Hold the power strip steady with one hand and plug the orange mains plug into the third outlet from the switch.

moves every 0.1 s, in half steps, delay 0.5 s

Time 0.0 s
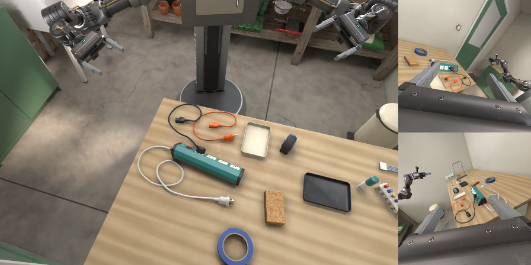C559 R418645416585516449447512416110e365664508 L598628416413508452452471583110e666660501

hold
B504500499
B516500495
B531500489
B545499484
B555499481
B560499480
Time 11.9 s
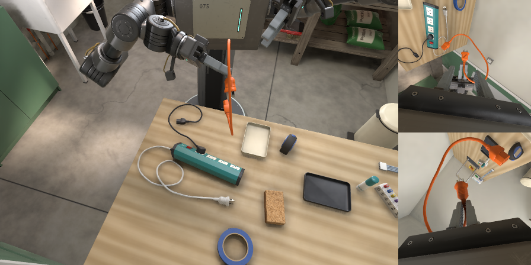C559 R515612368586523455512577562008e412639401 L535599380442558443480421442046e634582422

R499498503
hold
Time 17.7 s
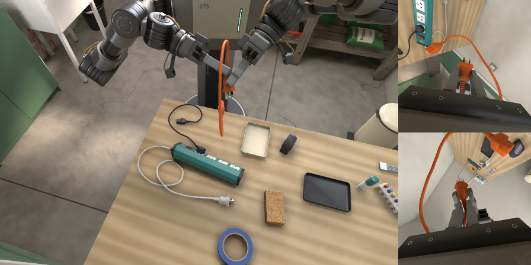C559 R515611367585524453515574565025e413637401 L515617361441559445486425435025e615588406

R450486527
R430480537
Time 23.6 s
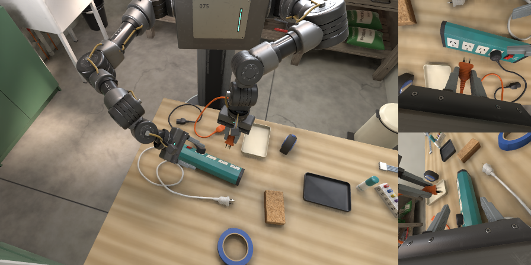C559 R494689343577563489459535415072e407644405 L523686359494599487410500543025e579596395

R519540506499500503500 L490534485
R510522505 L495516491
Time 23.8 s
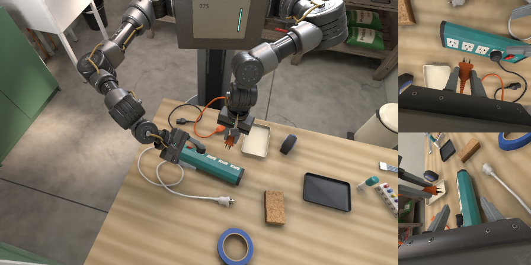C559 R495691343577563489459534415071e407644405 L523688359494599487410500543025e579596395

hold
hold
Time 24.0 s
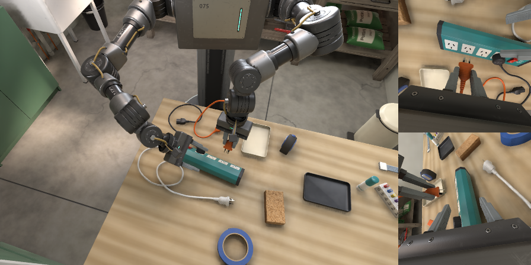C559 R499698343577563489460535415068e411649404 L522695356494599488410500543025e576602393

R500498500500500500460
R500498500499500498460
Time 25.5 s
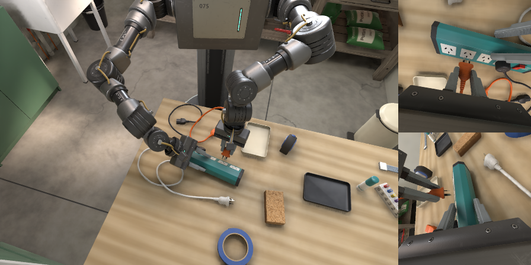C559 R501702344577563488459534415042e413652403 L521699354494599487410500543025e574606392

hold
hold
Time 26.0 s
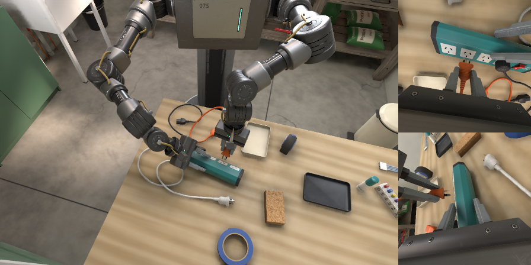C559 R501702344577562488459534415042e413652404 L521699355494599487410500543025e574606392

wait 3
L498502494501500497500
L497504493
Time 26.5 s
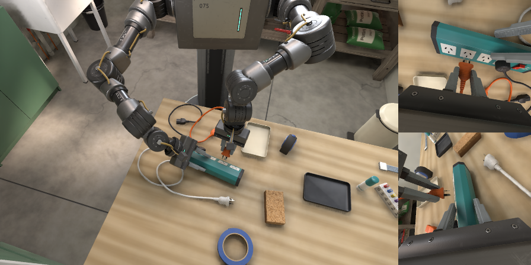C559 R501702344577562488459534415042e413652404 L521699354494599487410500543025e574606392

L496506491
L498508490
L498508488
L496508489
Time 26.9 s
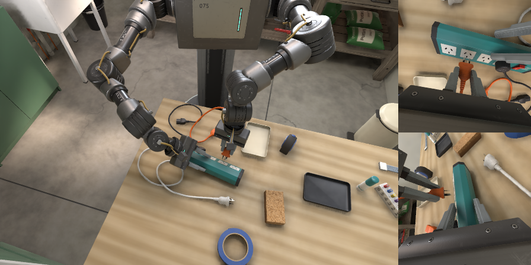C559 R501702344577562488459534415042e413652404 L521699354494599487410500543025e574606392

L494508489
L496508491
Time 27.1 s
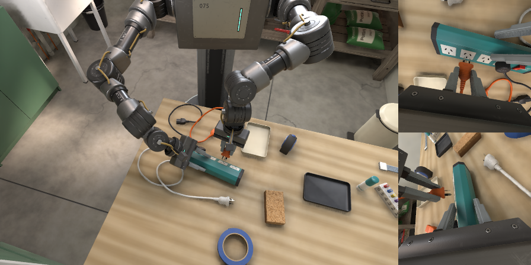C559 R501702344577562488459534415042e413652404 L520699354495599488410501544025e572606392

hold
hold
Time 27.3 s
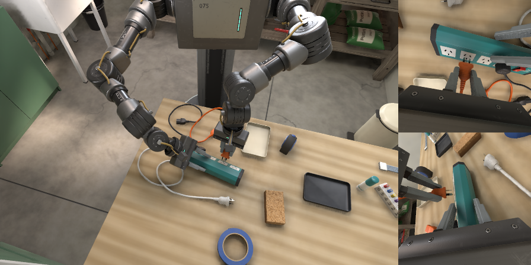C559 R501702344577562488459534415042e413652404 L520700353495599488410501543025e571607392

hold
L500502494
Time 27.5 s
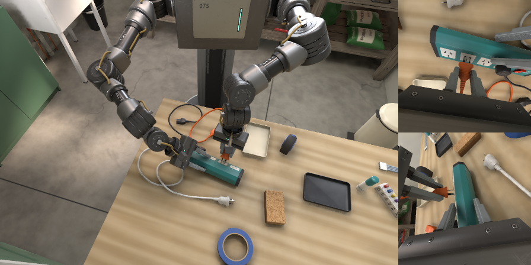C559 R501702344577562488459534415042e413652404 L520701352495599488410501543025e570608392

L499504492
L496506489
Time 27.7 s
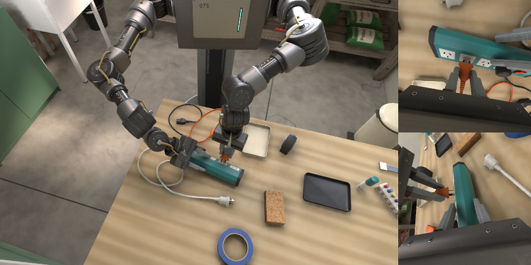C559 R501702344577562488459534415042e413652404 L520701352496599488410501543025e570608392

L495510487
R501516504 L494510485
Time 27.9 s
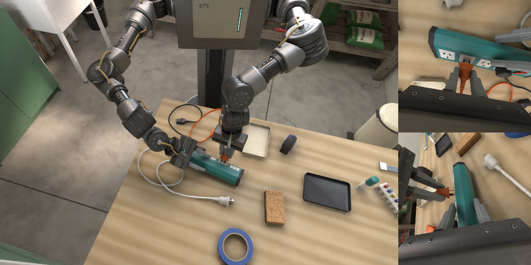C559 R501702344577562488459534415042e413652404 L520701352495599488410501544025e570608392

R502516506 L494512485
R503516507 L494514483
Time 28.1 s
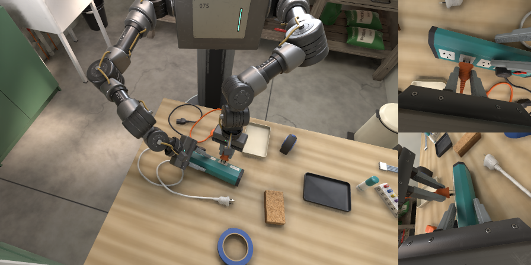C559 R501702344577562488459534415042e413652404 L519701351495599488410501544025e570609392

R504516509 L494514483
R506516511 L493516481498500501500
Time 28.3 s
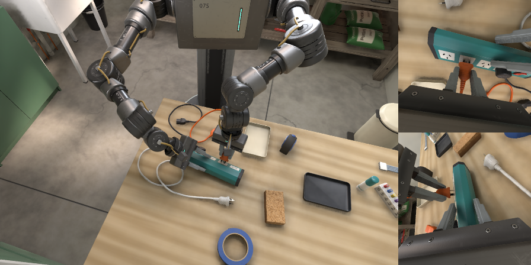C559 R501702343577562488459534415042e413652404 L519702351496599489410501543025e569609392

R507518514 L493518481
R508518516 L492522479
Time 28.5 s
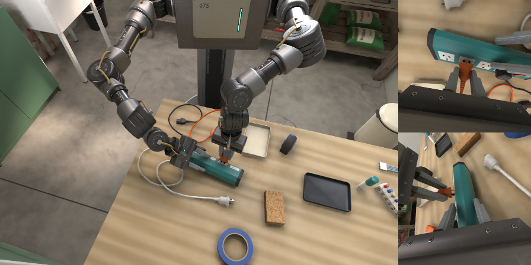C559 R501702343577562488459534415042e413652404 L519703350496599489410501543025e568610392

R511518519 L492524479
R511518519 L492524479
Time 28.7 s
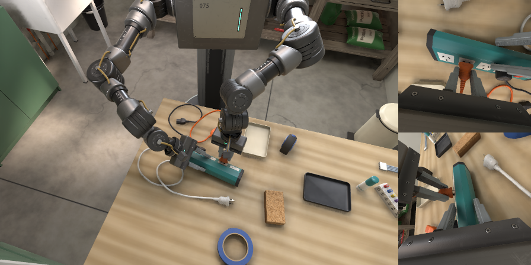C559 R501702343577562487459533415042e412652404 L519703350496599489410501544025e568610392

R512520521 L492522479
L492524479
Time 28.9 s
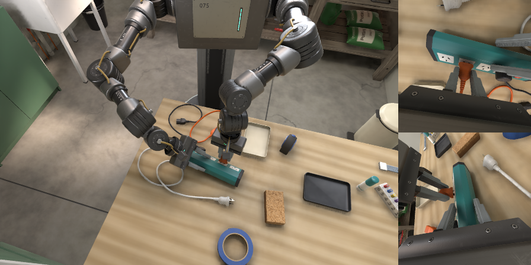C559 R501702343577562486458533415042e412653404 L518703349496599490410501544025e566611392

hold
hold
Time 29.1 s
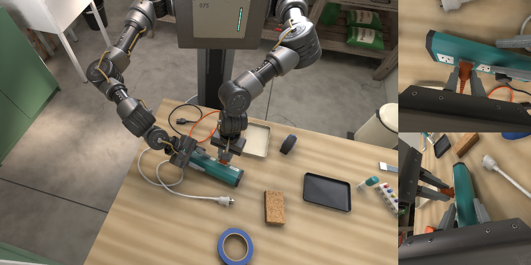C559 R501702343577562485457532416042e412653404 L518704349496599490410501544025e566611392

R500506494500500500500 L500506494500500500500
L500506494498500501500
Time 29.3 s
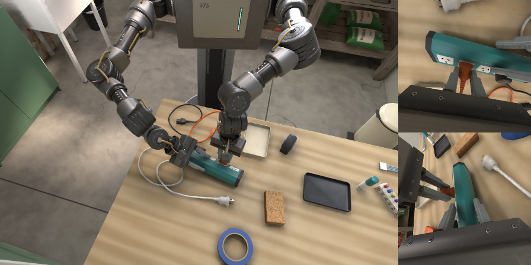C559 R501702343576563484457532416042e411653404 L518704349496599490410501544025e565612392

hold
hold
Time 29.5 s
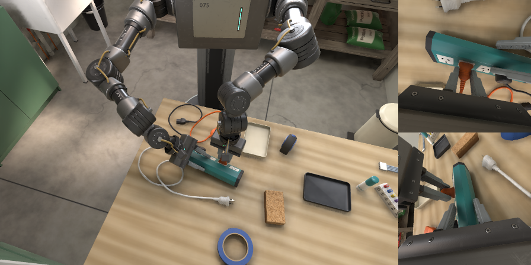C559 R501702344576562484456532416042e411653404 L518704349496599490410501544025e565612392

hold
hold
L500504500496498501500
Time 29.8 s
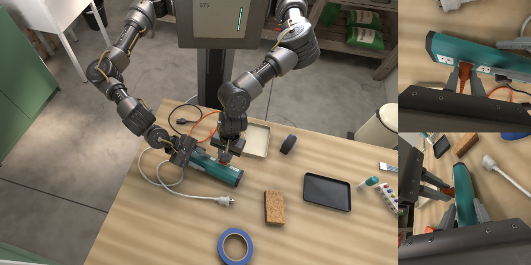C559 R501702344576562484456532416042e411653405 L518704349496599490410501545025e565612392

L500502500
R499506498 L503500501
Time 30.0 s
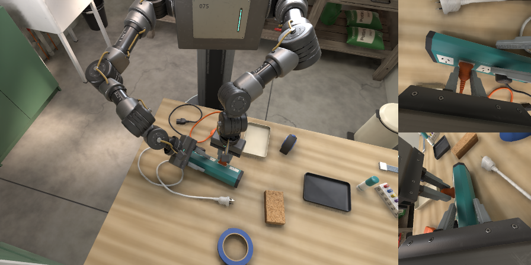C559 R501702343577562484457532416042e411653405 L518704348496599489411501545025e566611392

R499506496 L503500503
R499504498 L503500501
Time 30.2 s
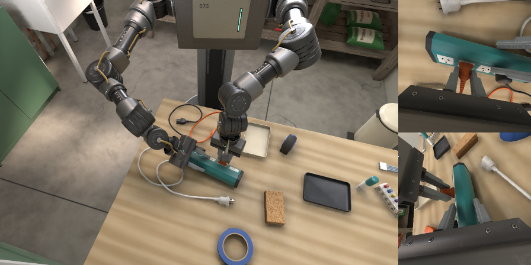C559 R501702343577562484457532416042e411653405 L518704348496599489411501545025e566611392

R499502498501500502524 L500502500500500500520
hold
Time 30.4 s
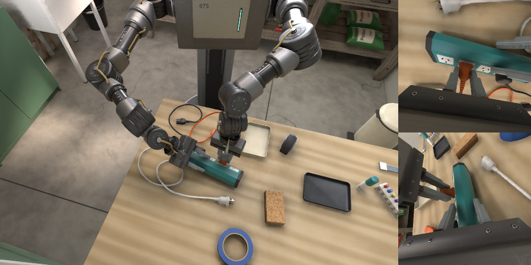C559 R501702343577562484457532416042e411653405 L518704348495599488410501544025e567611392

hold
hold
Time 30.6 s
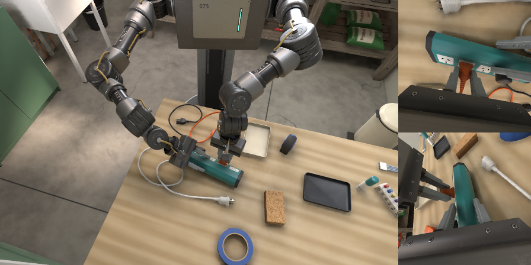C559 R501702343577562484457532416042e411653405 L518704348495599488410501544025e567611391

hold
hold
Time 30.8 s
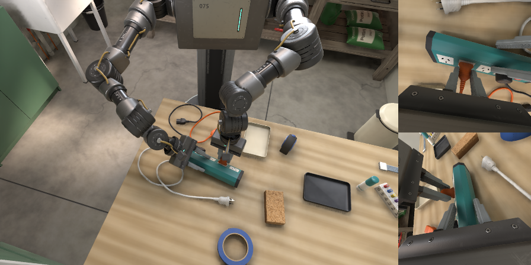C559 R501702343577562485457532416042e411653404 L518704348495599488410501544025e567611391

R500502500
hold
